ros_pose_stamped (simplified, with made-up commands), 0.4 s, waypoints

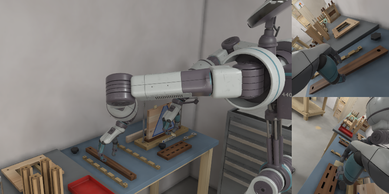R 485 54 140, -2 0 -100, 3 100 0, 6, tips 25 38 134, 27 72 135, 9 56 79. L 656 361 54, 1 0 -100, -2 -100 0, 48, tips 21 -24 154, 30 -92 155, 6 -93 154. Base. Camera -468 1262 894, 65 -68 -33, -72 -70 3
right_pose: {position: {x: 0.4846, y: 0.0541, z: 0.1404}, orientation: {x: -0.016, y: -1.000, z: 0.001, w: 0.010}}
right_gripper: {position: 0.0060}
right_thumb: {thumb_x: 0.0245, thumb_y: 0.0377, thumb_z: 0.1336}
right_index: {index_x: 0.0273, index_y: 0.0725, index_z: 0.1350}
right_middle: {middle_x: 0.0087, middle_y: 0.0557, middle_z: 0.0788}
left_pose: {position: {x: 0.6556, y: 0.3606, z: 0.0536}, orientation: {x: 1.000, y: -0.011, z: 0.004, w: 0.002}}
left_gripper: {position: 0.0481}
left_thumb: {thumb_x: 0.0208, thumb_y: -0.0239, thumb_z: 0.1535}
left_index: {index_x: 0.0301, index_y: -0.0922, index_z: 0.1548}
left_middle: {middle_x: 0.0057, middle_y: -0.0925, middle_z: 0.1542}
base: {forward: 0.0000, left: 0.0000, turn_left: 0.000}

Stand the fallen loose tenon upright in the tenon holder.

right_pose: {position: {x: 0.4836, y: 0.0762, z: 0.1418}, orientation: {x: -0.008, y: -0.992, z: 0.000, w: -0.124}}
right_gripper: {position: 0.0000}
right_thumb: {thumb_x: 0.0252, thumb_y: 0.0453, thumb_z: 0.1301}
right_index: {index_x: 0.0280, index_y: 0.0670, index_z: 0.1325}
right_middle: {middle_x: 0.0087, middle_y: 0.0553, middle_z: 0.0794}
left_pose: {position: {x: 0.6553, y: 0.3600, z: 0.0540}, orientation: {x: 1.000, y: -0.011, z: 0.004, w: 0.002}}
left_gripper: {position: 0.0477}
left_thumb: {thumb_x: 0.0210, thumb_y: -0.0242, thumb_z: 0.1534}
left_index: {index_x: 0.0300, index_y: -0.0924, index_z: 0.1550}
left_middle: {middle_x: 0.0057, middle_y: -0.0926, middle_z: 0.1542}
